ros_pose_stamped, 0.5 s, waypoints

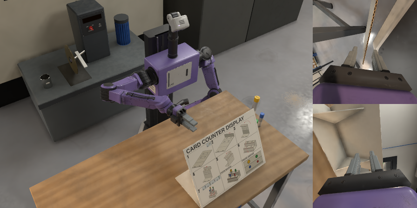R 637 -297 1063, 99 15 0, 0 0 100, 30. L 212 72 322, 53 21 -82, -80 -19 -57, 45. Base. Camera 1342 -953 2127, -61 39 -69, 55 84 -2
right_pose: {position: {x: 0.6371, y: -0.2974, z: 1.0635}, orientation: {x: 0.460, y: 0.536, z: 0.538, w: 0.460}}
right_gripper: {position: 0.0298}
left_pose: {position: {x: 0.2116, y: 0.0715, z: 0.3218}, orientation: {x: -0.755, y: 0.583, z: -0.153, w: 0.259}}
left_gripper: {position: 0.0447}
base: {forward: 0.0000, left: 0.0000, turn_left: 0.000}

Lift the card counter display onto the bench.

right_pose: {position: {x: 0.6371, y: -0.2973, z: 1.0633}, orientation: {x: 0.460, y: 0.536, z: 0.538, w: 0.460}}
left_pose: {position: {x: 0.2160, y: 0.0731, z: 0.3148}, orientation: {x: -0.755, y: 0.584, z: -0.153, w: 0.258}}
left_gripper: {position: 0.0047}
